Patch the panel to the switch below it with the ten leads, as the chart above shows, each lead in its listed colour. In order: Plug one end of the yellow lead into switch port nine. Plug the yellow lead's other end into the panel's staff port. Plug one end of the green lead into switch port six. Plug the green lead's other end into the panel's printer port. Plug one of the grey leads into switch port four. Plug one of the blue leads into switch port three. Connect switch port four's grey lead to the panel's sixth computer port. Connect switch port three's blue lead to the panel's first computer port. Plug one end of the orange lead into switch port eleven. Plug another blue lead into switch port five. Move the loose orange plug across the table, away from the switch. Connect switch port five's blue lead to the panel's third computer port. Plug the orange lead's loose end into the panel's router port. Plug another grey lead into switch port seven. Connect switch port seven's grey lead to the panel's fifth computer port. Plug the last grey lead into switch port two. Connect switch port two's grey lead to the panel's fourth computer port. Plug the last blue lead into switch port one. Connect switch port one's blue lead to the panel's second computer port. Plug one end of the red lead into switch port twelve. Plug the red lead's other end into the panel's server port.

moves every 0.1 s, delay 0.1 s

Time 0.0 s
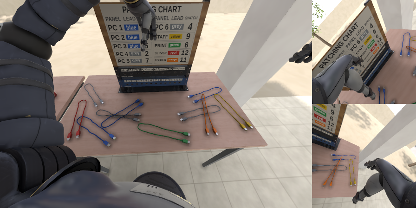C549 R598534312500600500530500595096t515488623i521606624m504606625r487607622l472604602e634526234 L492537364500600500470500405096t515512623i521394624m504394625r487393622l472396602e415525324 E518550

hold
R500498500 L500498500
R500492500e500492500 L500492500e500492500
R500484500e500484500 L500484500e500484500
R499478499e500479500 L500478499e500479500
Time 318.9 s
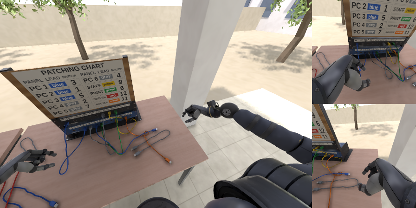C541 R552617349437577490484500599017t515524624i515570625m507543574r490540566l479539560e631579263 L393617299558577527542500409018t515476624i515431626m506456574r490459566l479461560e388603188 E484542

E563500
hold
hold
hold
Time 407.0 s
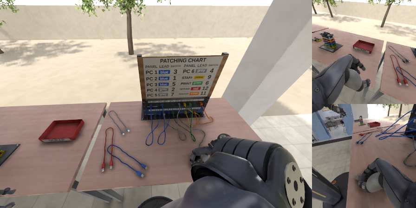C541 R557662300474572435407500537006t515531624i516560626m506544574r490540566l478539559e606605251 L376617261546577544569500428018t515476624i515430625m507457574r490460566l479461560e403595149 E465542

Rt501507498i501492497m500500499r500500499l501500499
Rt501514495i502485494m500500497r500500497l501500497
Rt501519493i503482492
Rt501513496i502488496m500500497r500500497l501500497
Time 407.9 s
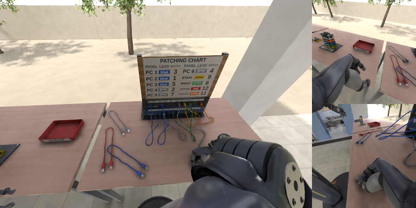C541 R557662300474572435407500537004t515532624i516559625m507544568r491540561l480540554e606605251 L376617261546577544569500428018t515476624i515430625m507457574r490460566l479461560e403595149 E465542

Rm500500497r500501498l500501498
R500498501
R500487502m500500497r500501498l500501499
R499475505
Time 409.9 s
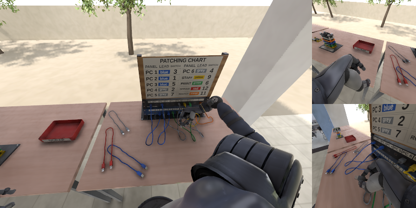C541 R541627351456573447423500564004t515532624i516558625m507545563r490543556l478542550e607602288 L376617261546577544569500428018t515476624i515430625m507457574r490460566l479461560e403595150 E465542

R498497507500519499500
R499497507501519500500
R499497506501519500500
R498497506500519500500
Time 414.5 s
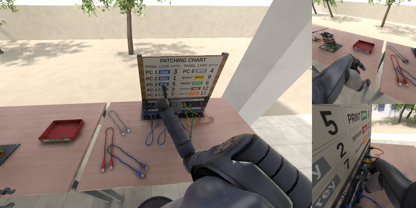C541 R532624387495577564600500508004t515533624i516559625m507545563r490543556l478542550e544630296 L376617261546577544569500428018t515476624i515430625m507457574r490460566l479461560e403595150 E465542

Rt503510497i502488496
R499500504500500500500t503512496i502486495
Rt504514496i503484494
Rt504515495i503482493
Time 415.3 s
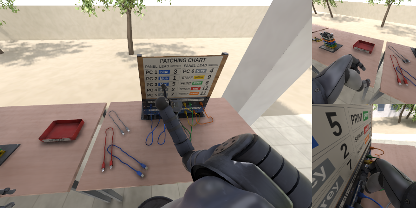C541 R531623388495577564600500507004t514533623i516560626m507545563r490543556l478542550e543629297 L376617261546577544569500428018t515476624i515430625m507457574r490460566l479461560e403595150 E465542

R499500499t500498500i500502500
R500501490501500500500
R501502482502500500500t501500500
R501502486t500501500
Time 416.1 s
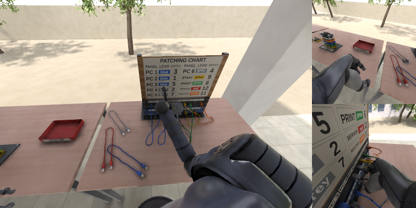C541 R532624383495575565600500508007t514532624i515562625m507545564r490542557l478541551e545631292 L376617261546577544569500428018t515476624i515430625m507457574r490460566l479461560e403595149 E465542

R500500500t501505500i500497500
Ri501495500
Rt500505500i501494500l500500501
Rt500504500
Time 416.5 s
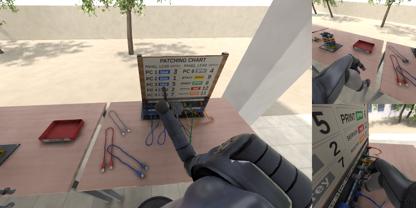C541 R532624383495575565600500508001t515536624i516560626m506543574r490540566l479539559e545631292 L376617261546577544569500428018t515476624i515430625m507457574r490460566l479461560e403595150 E465542

Rt500502500i500501500
Rt501509497i502489496r500500499l500500499
Rt501510497i502488496m500500498r500500497l500500498
Rt501510497i502487496m501500497l501500497
R500500501t501511497i502487496r500500497
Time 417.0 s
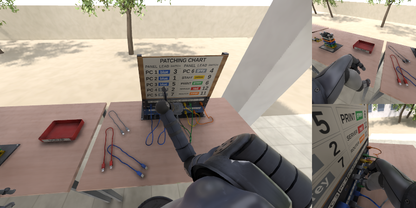C541 R532624383495576565600500508000t515539624i516557626m506543573r490540565l478539559e545631292 L376617261546577544569500428018t515476624i515430625m507457574r490460566l479461560e403595150 E465542

Rt501512496i502486495m500500497r500501497l501501498
Rt501513495m500500497l500501498
Rt502514495i503484494m500500497r500501498
Rt502515494i503483493r500501498l500500498
R499500502t502516494i503482493m500501498r500501498
R499500504t502518493i503481492m500501498r500501498
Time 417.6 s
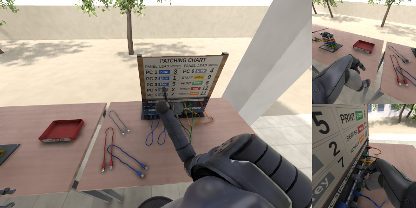C541 R532624383495576565600500507000t515539624i517556626m507543568r490541561l479540555e545631292 L376617261546577544569500428018t515476624i515430625m507457574r490460566l479461560e403595150 E465542

R498500507
R497500511t503520492i504479491m500500498r500501499l500501499
R495500515t503520492i503478490r500501499e499496511
R494501517t503521491i504477489r500501498l500501499
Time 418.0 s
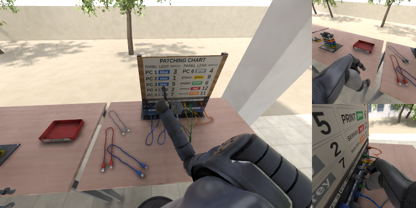C541 R531624385496576565600500507000t514540624i516556626m507544566r490542559l479540553e544631294 L376617261546577545569500428018t515476624i515430625m507457574r490460566l479461560e403595150 E465542

R495501515t504522491i505476489m500500499
R496502515t504523490i505474488l500500499
R496502515t504524490m500501498
hold
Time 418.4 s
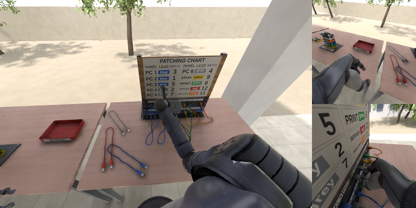C541 R530624387496576565600500506000t513540624i516556626m507544565r490543557l478541552e543630297 L376617261546576545569501428018t515476624i515430625m507457574r490460566l479461560e403595151 E465542

hold
R499503507t505523490r500500499l500500499
R501502499t504514494i504482492m500500502r500499501l501500501
R501500497t502497499i501499498m500499504r500499502l500500503
R500496495500498500500t500485500i498511499m500499506r500499506l500499505
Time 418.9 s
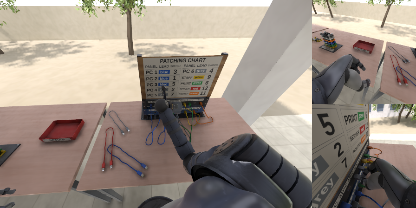C541 R531624385496576565600500507000t515540624i517557626m507545564r490542557l478541551e544630294 L376617261546577545569500428018t515476624i515430625m507457574r490460566l479461560e403595150 E465542

R500491493501493500500t499484501i498514500m500498508r500499505l500499504
R501491492500488500500t499486501i497513500m500498505r500499503
R503493493500484500500t500494500i499505500m500499504r500500502l500500502
R504494495500482500500t500499500i499500500r500500502e527500490 L501500501
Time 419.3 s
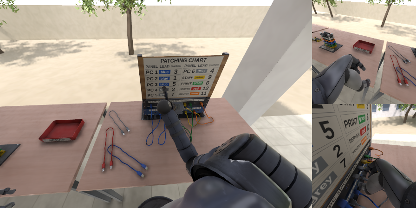C541 R531621382489576565599500516016t515525624i516569625m507543572r490541562l478540556e548631291 L376617261547577544569500428018t515476624i515430625m507457574r490460566l479461560e404595150 E465542

R503495495500482500500l500500502e528499491
R501494496500482500500m499501501r500500502e526498492 L500500500
R500494495500482500500r500499502l501499502
R501495495500482500500
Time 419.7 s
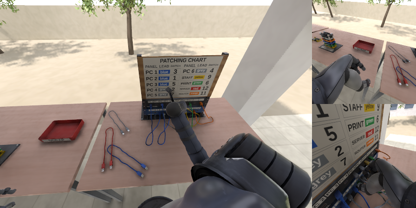C541 R531619380473576559591500542017t515524624i515570625m507543573r490541564l478540558e559631287 L376617261546577544569500428018t515476624i515430625m507457574r490460566l479461560e403595149 E465542

R501495495499482500500
R501495496499482500500
R501496496500482500500e527492493
R500496495500482500500e528491493
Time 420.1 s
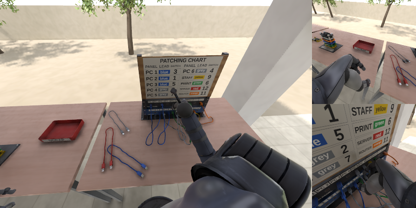C541 R531616377458576549576500565017t515524624i515570625m506543574r490540566l479539560e569629284 L376617261546577544569500428018t515476624i515430625m507457574r490460566l479461560e403595150 E465542

R499496495500482500500e526490495
R498496496500482500500
R498497496500482500500
R498497496500482501500
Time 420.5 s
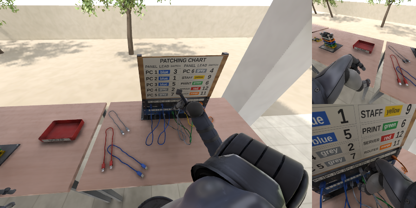C541 R530615375446576536555500584017t515524624i515570625m506543574r490540566l479539560e581625282 L376617261546577544569500428018t515476624i515430625m507457574r490460566l479461560e403595150 E465542

R497497495500481501500
R497498495500481500500
R496499496500482500500
R496499497500482500500
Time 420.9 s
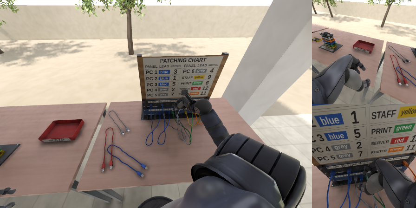C541 R529613372438576519529500596017t515524624i515570625m506543574r490540566l479539560e590619281 L376617261546577544569500428018t515476624i515430625m507457574r490460566l479461560e403595150 E465542

R495499497500482500500
R495500496499482500500
R495501497499482500500
R494501497500482500500
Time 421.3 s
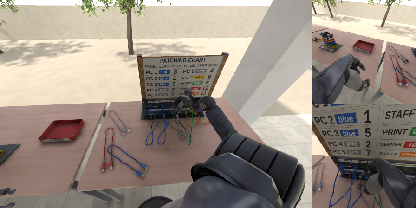C541 R526613370436576501502500600017t515524624i515570625m506543574r490540566l479539560e596614284 L376617261546577544569500428018t515476624i515430625m507457574r490460566l479461560e403595149 E465542

R494501497500482500500
R494500497500482500500
R493501498500482500500
R492502497500483500500
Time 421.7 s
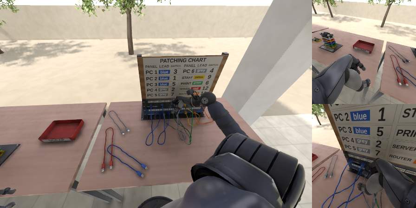C541 R524614368438577484475500597017t515524624i515570625m506543574r490540566l479539560e600609289 L376617261546577544569500428018t515476624i515430625m507457574r490460566l479461560e403595149 E465542

R486503491500486500500
R480505485500490500500
R475506481500495500500
R474506480
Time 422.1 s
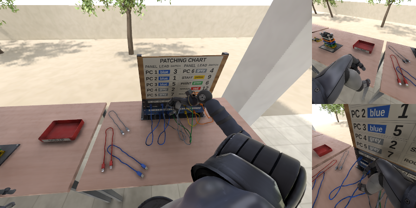C541 R518615363443577471455500589017t515524624i515570625m506543574r490540566l479539560e599607294 L376617261546577544569500428018t515476624i515430625m507457574r490460566l479461560e403595149 E465542

R483503487
hold
R500501500
hold
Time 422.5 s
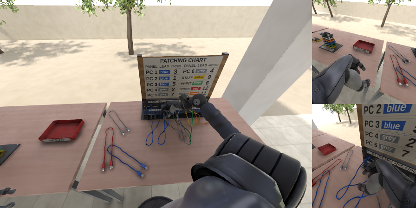C541 R511617358443577470454500589017t515524624i515570625m506543574r490540566l479539560e598609293 L376617261546577544569500428018t515476624i515430625m507457574r490460566l479461560e404595150 E465542

hold
hold
B500500498
B500500491
B500500481
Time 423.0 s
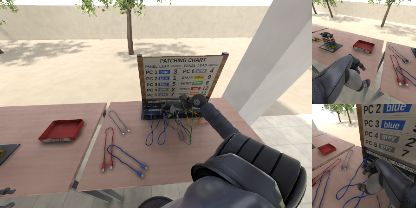C541 R511617358443577470454500589017t515524624i515570625m506543574r490540566l479539560e598609293 L376617261546577544569500428018t515476624i515430625m507457574r490460566l479461560e403595150 E465542

B500500471
R501500500 B500500462
B500500453
R501500500 L501500501 B500500445
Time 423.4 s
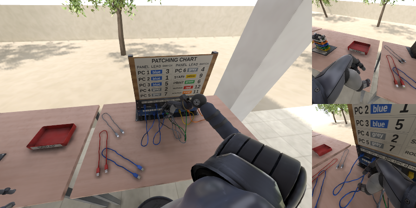C541 R511617358443577470454500589017t515524624i515570625m506543574r490540566l479539560e598609293 L376617261546577544569500428018t515476624i515430625m507457574r490460566l479461560e404595150 E465542

B500500439
R501500500 L500499501 B500500433
B500500428
R501500500 B500500424
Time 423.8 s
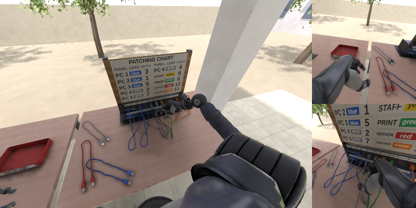C541 R511617358443577470454500589017t515524624i515570625m506543574r490540566l479539560e598609293 L376617261546577544569500428018t515476624i515430625m507457574r490460566l479461560e403595150 E465542

B500500422
B500500421
B500500420
B500500420
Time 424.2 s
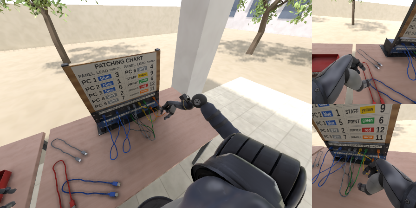C541 R512617358443577470454500589017t515524624i515570625m506543574r490540566l479539560e598609293 L376617261547577544569500428018t515476624i515430625m507457574r490460566l479461560e403594150 E465542

B500500423
B500500427
B500500431
L500500500 B500500436
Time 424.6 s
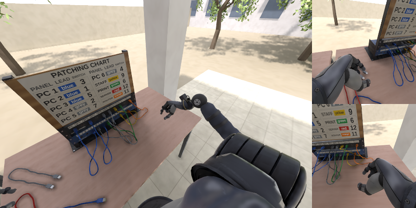C541 R511617358443577470454500589017t515524624i515570625m506543574r490540566l479539560e598609293 L376617261546577544569500428018t515476624i515430625m507457574r490460566l479461560e403594150 E465542

B500500443
B500500451
R499499500 L500500499 B500500460
B500500469
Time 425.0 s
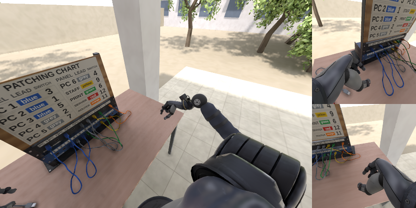C541 R511617358443577470454500589017t515524624i515570625m506543574r490540566l479539560e598609293 L376617261546577544569500428018t515476624i515430625m507457574r490460566l479461560e403594150 E465542

R499500499 B500500478
L499500499 B500500487
R499500500 L499500498
hold
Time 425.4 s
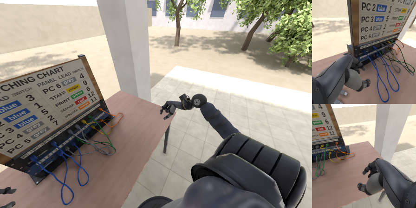C541 R511617358443577470454500589017t515524624i515570625m506543574r490540566l479539560e598609293 L376617261546577544569500428018t515476624i515430625m507457574r490460566l479461560e403594150 E465542

hold
hold
R500500500
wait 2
E505500
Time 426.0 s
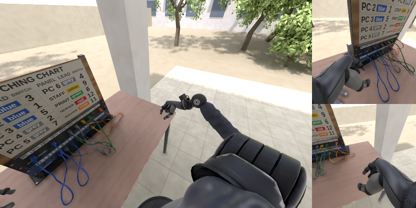C541 R511617358443577470454500589017t515524624i515570625m506543574r490540566l479539560e598609293 L376617261546577544569500428018t515476624i515430625m507457574r490460566l479461560e403595149 E465542

E524500
E555500
E589500
E617500
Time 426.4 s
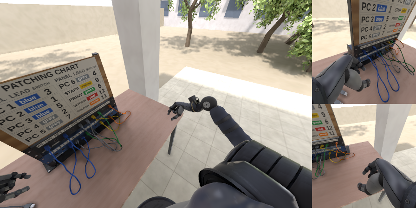C541 R528617355440577478466500594017t515524624i515570625m506543574r490540566l479539560e606609280 L381617277552577538559500419018t515476624i515430625m507457574r490460566l479461560e394595163 E473542

E632500
E634500
E621500
E594500
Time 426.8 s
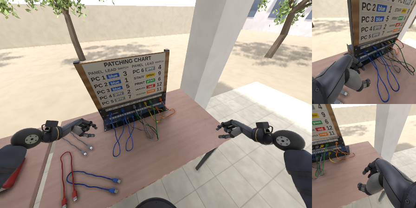C541 R591617322437577513521500598017t515524624i515570625m506543574r490540566l479539560e616609217 L425617333564577505507500400018t515476624i515430625m507457574r490460566l479461560e375595230 E505542

E558500
hold
hold
hold
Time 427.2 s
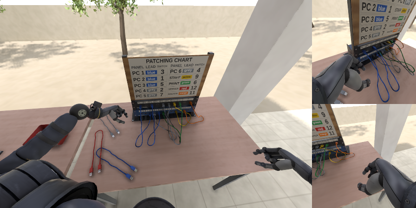C541 R612617296443577529546500589017t515524624i515570625m506543574r490540566l479539560e609609188 L454617350563577488481500402018t515476624i515430625m507457574r490460566l479461560e379595263 E520542

hold
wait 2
L489510506500505499500
L477521512500510499500
L470527516499514499500
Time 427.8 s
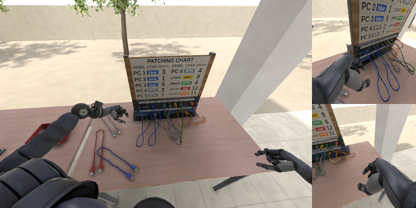C541 R612617295443577529546500589017t515524624i515570625m506543574r490540566l479539560e609609187 L453619351563576486477500403018t515476624i515430625m507457574r490460566l479461560e380595264 E520542

L468529517499517499500
L467529518499519498500
L468529518499519498500
L470530517500518499500
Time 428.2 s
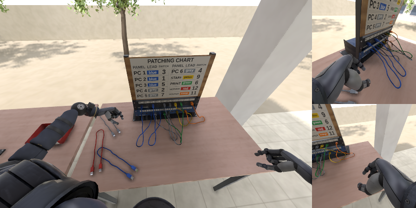C541 R612617295443577529546500589017t515524624i515570625m506543574r490540566l479539560e609609187 L439631357560574469455499411018t515476624i515430625m507457574r490460566l479461560e384597273 E520542

L472532515500517499500
L477534510499516499500
L483535506499515500500
L492530502499509500500
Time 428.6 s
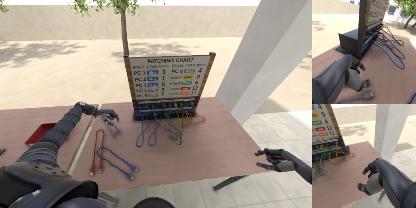C541 R612617295443577529546500589017t515524624i515570625m506543574r490540566l479539560e609609187 L427644363552572454433501426018t515476624i515430625m507457574r490460566l479461560e394599292 E520542

L499521498500503501500
L500512497
hold
L499501500500500500500
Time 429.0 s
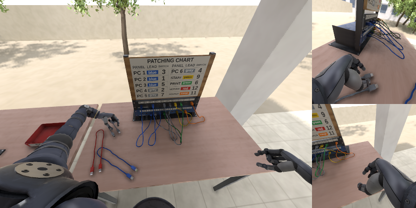C541 R612617295443577529546500589017t515524624i515570625m506543574r490540566l479539560e609609187 L425654362547572449427500432018t515476624i515430625m507457574r490460566l479461560e401600299 E520542

hold
hold
L507508498
L512516496
